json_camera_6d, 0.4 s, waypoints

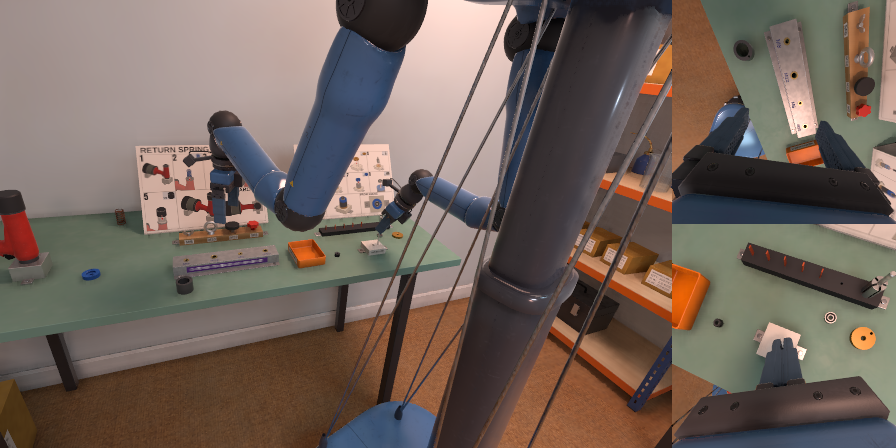R 152 14 1194, -46 63 63, 60 -31 74, 3. L -293 -38 951, -13 87 48, 7 -48 88, 94. Base. Camera 603, 8 -90 -43
{"right": {"position": [0.152, 0.014, 1.194], "rotation": [-0.660, -0.715, 0.232, 0.596, -0.310, 0.741], "gripper": 0.003}, "left": {"position": [-0.293, -0.038, 0.951], "rotation": [-0.989, -0.147, -0.001, 0.070, -0.478, 0.876], "gripper": 0.094}, "base": [0.000, 0.000, 0.000]}

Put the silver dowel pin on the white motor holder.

{"right": {"position": [0.151, 0.021, 1.196], "rotation": [-0.659, -0.715, 0.232, 0.596, -0.309, 0.742], "gripper": 0.000}, "left": {"position": [-0.293, -0.038, 0.951], "rotation": [-0.989, -0.147, -0.001, 0.070, -0.478, 0.876], "gripper": 0.094}, "base": [0.000, 0.000, 0.000]}
